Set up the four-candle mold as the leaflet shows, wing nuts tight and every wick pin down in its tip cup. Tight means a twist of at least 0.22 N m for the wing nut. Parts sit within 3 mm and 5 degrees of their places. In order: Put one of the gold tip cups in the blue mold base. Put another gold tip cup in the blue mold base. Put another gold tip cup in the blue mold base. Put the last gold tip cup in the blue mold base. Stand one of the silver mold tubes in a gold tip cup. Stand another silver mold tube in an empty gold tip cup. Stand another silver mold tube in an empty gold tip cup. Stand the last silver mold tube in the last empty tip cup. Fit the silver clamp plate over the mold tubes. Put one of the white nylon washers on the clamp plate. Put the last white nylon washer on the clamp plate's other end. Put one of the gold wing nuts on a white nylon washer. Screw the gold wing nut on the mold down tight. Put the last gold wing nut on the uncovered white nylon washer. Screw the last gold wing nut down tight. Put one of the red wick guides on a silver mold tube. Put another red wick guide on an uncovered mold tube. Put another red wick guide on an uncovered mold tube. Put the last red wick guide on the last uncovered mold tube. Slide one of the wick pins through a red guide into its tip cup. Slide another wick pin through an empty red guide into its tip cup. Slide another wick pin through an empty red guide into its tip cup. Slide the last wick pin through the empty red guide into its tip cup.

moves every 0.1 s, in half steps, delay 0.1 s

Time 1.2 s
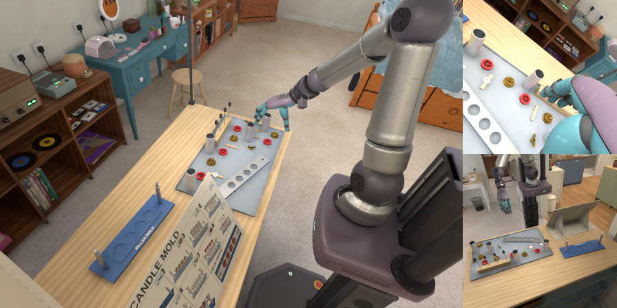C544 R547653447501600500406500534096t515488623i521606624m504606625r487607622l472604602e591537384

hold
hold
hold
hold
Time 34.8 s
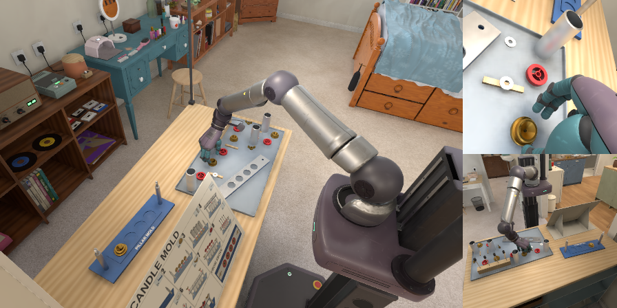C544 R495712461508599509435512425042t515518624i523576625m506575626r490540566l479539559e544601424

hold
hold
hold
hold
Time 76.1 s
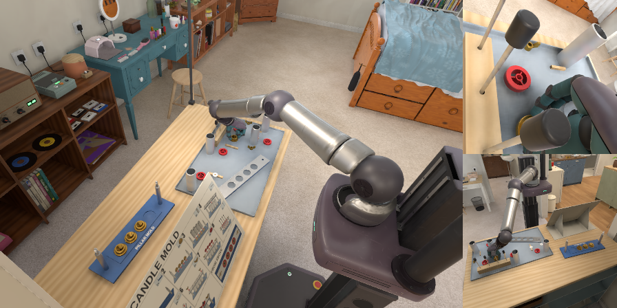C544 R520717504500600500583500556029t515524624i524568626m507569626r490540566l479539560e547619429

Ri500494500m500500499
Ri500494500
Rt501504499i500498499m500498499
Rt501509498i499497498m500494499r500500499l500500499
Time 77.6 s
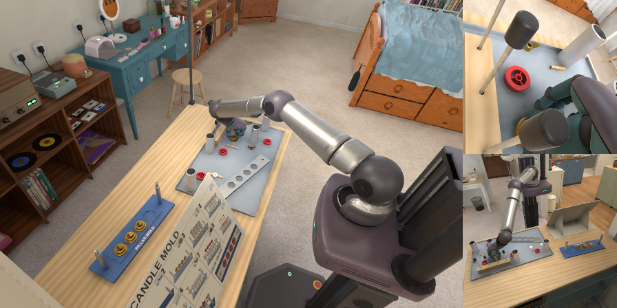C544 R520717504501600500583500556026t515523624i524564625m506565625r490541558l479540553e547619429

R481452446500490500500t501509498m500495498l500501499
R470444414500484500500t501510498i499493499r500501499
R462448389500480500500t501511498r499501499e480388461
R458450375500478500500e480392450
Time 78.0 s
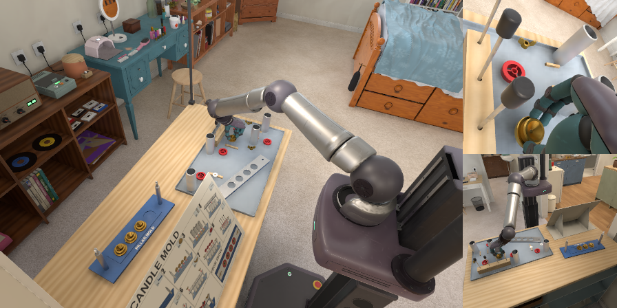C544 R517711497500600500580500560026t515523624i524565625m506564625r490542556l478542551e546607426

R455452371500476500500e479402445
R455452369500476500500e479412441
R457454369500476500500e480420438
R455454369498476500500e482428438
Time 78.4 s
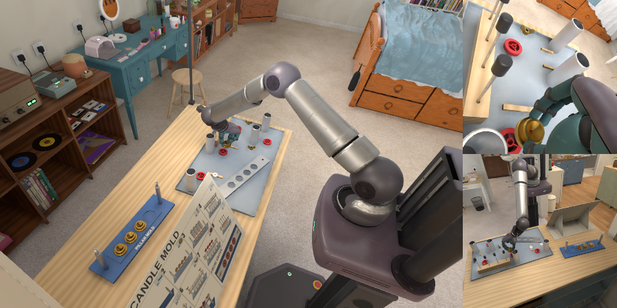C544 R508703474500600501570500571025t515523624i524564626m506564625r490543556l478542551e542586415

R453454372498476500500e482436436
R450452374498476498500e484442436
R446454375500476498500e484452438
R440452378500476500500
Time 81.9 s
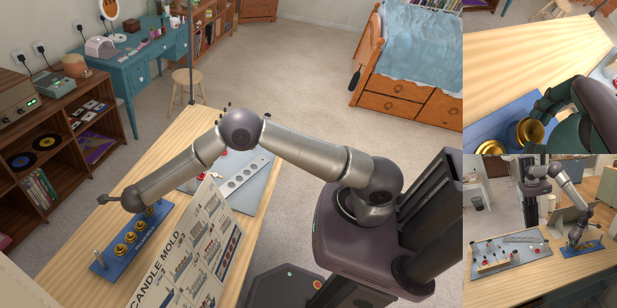C544 R442706387501600500493500600025t514523624i524564626m506564625r490543556l478542551e514599371

hold
R503514504
R501530504
R501540504
R503536504
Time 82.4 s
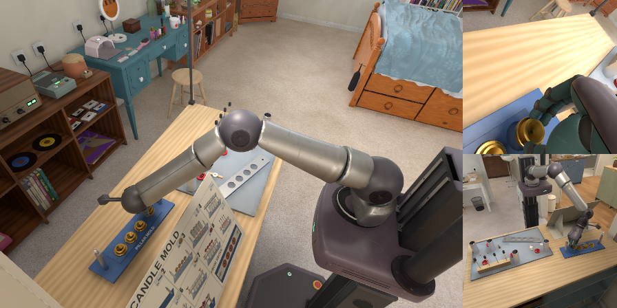C544 R442708388501600500493500600025t514523624i524564626m506564625r490543556l478542551e514600371

R502526502
R504520501
R502512502
hold
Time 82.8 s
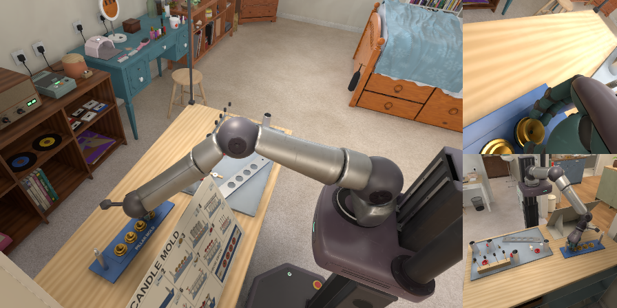C544 R441714388501600500493500600025t514523624i524564626m506564625r490543556l478542551e513605371

hold
hold
Rt501508498i499495498
Rt501503500i500498500m500499500
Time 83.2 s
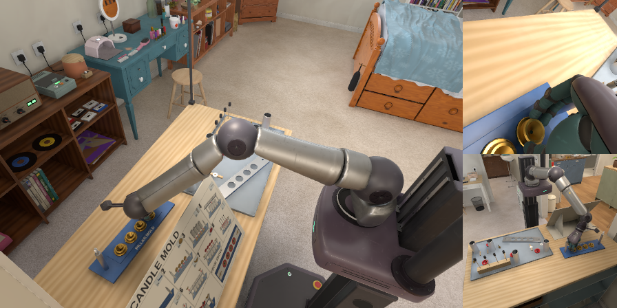C544 R441715388501600500493500600025t514523624i524564626m506564625r490543556l478542551e513605371

Rt500499500i500501500m500501500
Rt500497500i500504500m500504500
Rt500496500i500505500m500506500
Rt501495499i500509499m500508500r500498504l501498502
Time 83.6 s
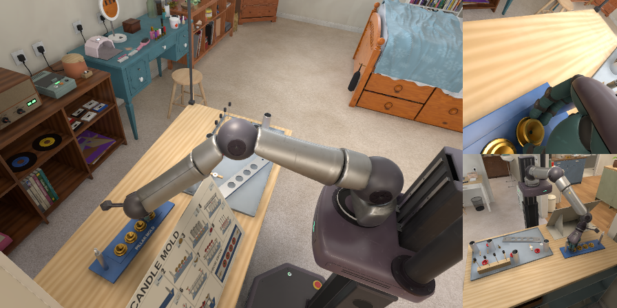C544 R441715388501600500493500600030t514521625i524566626m506566625r490543556l478542551e513605371

Rt501499500r500499503l500499503
Rt501501500i500504500r500498507l501498506
Rt500503500r500500504l500499504
Rt500502500r500500504
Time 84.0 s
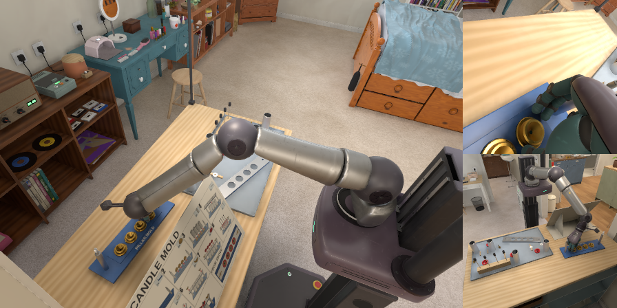C544 R441715388501600500493500600040t515519624i524574625m506573625r490541561l478540556e513605371

Ri500499500r500500502l500500502
Rr500500502
hold
Rr500500501l501500501
Rr500499501l501500501
R502482502t500492500i500508500m500508500
R502452502r500499501e508470511
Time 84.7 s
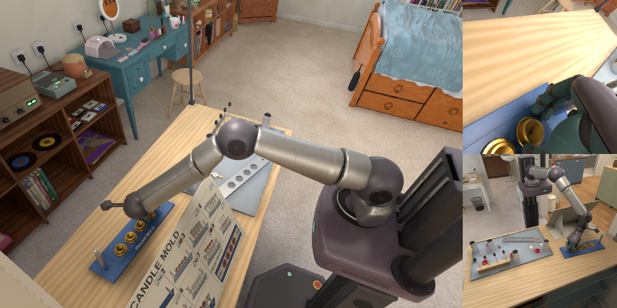C544 R441715388501600500493500600038t515520624i524573626m506573625r490541565l479539559e513605371

R502414502e516440514
R504384501e523422517
R507366503498502500500
R509360509
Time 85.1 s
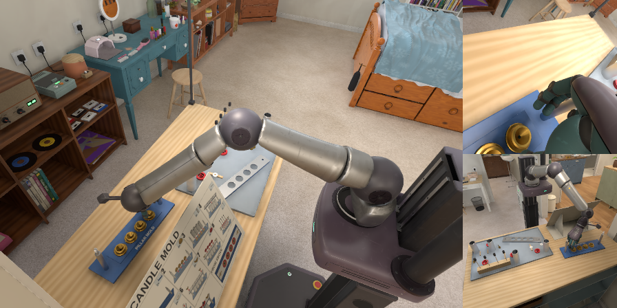C544 R441701388500600500493500600053t515513624i524581626m506581625r490540566l479539559e516593373

R524368527500504500500
R544386550
R567416577500504500500
R582448596e559428553
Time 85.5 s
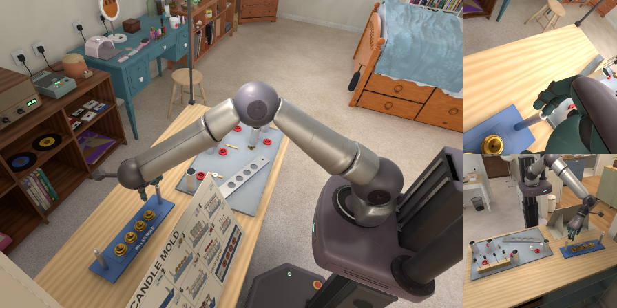C544 R446680393500600500495500600054t515512624i524581626m506581625r490540566l479539559e524577377

R589476605500504500500e558442558
R592494609
R594504611500504500500
R594508611
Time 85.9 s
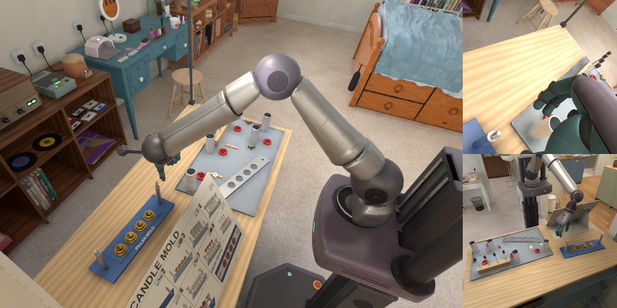C544 R458676408500600500496500600054t515512624i524581626m506581625r490540566l479539559e532569384

R597510612500504498500e548474547
R594510611e548478547
R594510611500504500500e546482545
R594510611e545484543
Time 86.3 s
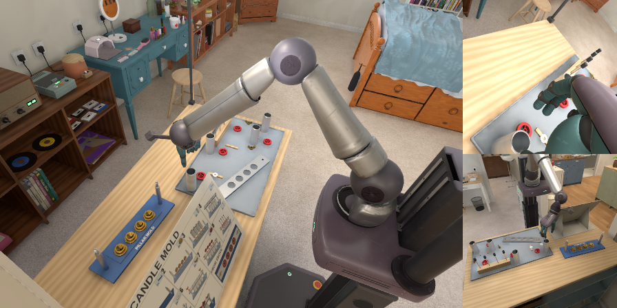C544 R473677426500600500498500600054t515512624i524581626m506581625r490540566l479539559e540564391

R594510611500504500500e543488542
R596510610e543492542
R594510609500504500500e541494542
R594510611e541498542
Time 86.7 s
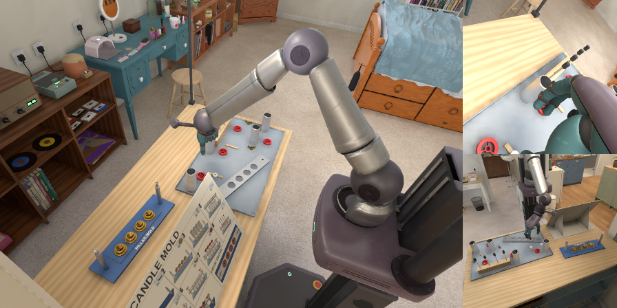C544 R488679445500600500500500600054t515512624i524581626m506581625r490540566l479539559e547562399

R594510609e541502544
R594510611500502500500e542506546
R594510609500504500500e542508546
R594510611e542512548
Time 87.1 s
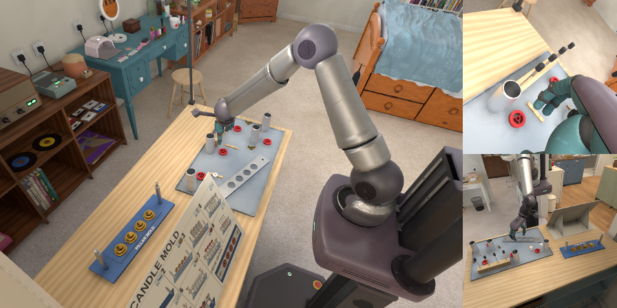C544 R504681463500600500501500600054t515512624i524581626m506581625r490540566l479539559e555562406

R594510609502504500500e544516548
R594510609
R594510609500504500500
R594508609
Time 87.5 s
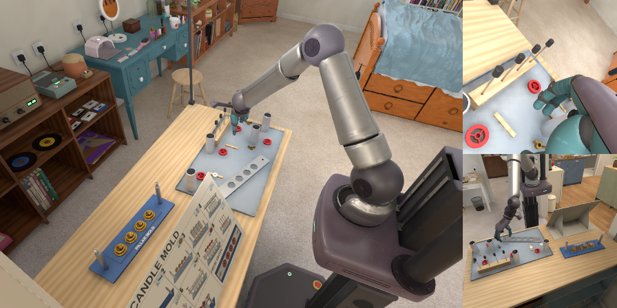C544 R521684484501600500504500600054t515512624i524581626m506581625r490540566l479539559e564565416

R589508601500504502500
R579508589e550528547
R559504566e540524536
R534502537e526516522
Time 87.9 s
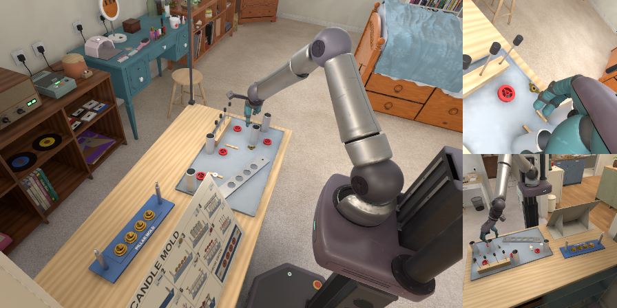C544 R535685501500600499505501600054t515512624i524581626m506581625r490540566l479539559e572569424

hold
R505498503
hold
hold
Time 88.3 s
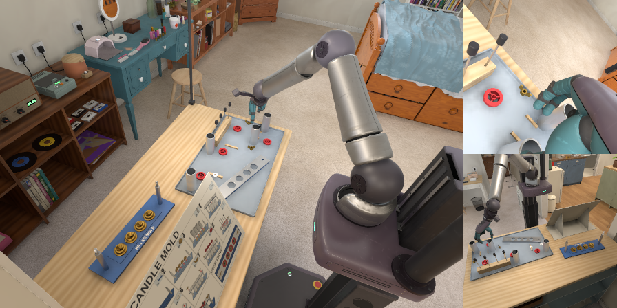C544 R538686504500600500506500600054t515512624i524581626m506581625r490540566l479539559e574570425

hold
hold
R499498494
hold
R499498494
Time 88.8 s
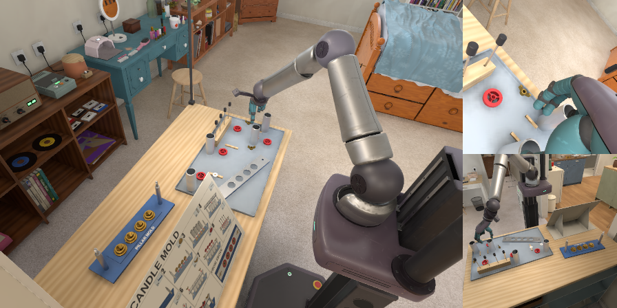C544 R538686504500600500506500600054t515512624i524581626m506581625r490540566l479539559e574570425

hold
hold
hold
R507498495500486500500
R511498492500472500500
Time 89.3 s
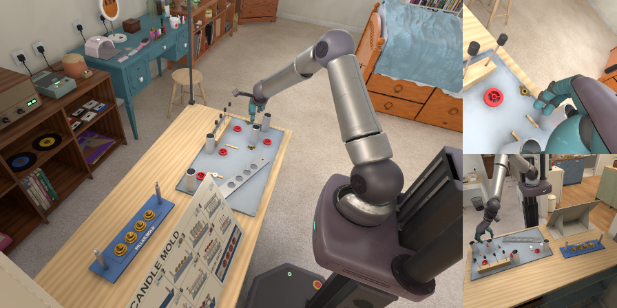C544 R538686504500600500504500600054t515512624i524581626m506581625r490540566l479539559e574570425

R517496489500460500500
R516498487500456500500
R516498487502454500500
R516498487500454500500
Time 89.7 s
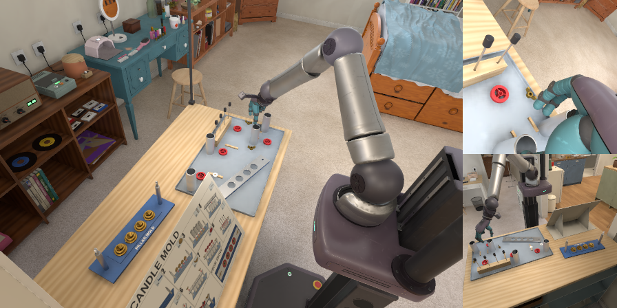C544 R540686503500600500484500599054t515512624i524581626m506581625r490540566l479539559e578569425

R516498487500454500500
R519498489500456500500
R519500489500456502500
R517498489500458502500
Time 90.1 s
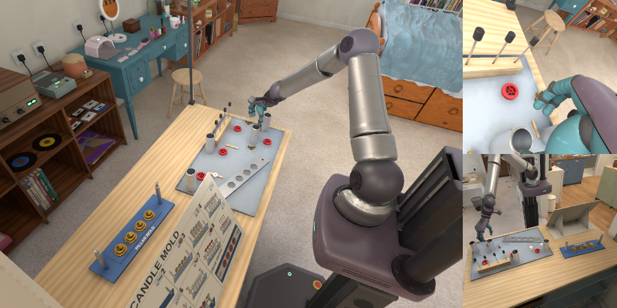C544 R542686501501600500459501591054t515512624i524581626m506581625r490540566l479539559e590569428

R511496492500470502500
hold
hold
hold
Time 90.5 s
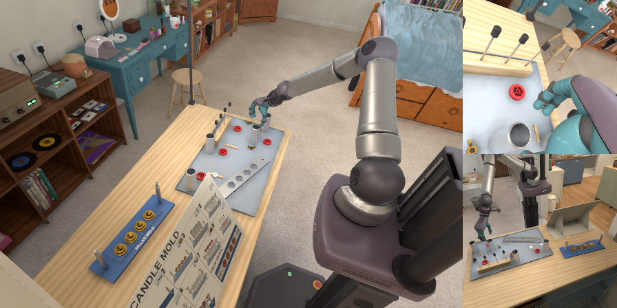C544 R544685500500600500445500583054t515512624i524581626m506581625r490540566l479539559e607574431

R502500498500498500500
hold
hold
hold
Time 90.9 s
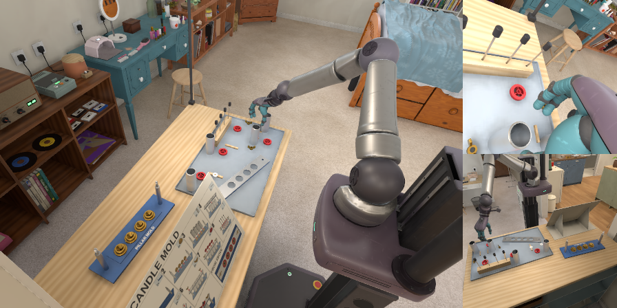C544 R544686500500600500444500583054t515512624i524581626m506581625r490540566l479539559e608575432

hold
R502516498
R502538498
R502556498
R500564498
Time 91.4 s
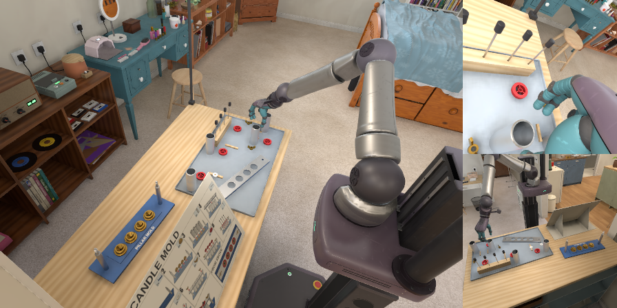C544 R544689500500600500444500583054t515512624i524581626m506581625r490540566l479539559e607576432

R500560498
R502550498
R502532498
hold
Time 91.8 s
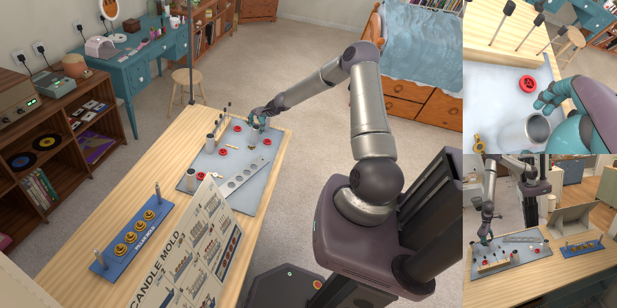C544 R544699500500600500444500583054t515512624i524581626m506581625r490540566l479539559e598579435

hold
hold
hold
Rt500506500i500495500m500495500
hold
